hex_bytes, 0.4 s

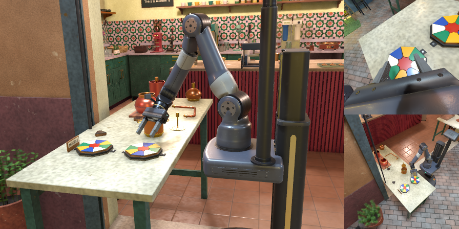R -131 446 1342, -46 64 -61, -79 1 61, 67. Base. Camera 1337, -1 26 96, 100 3 0

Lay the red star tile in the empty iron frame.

7E27EA446800800800635800800800
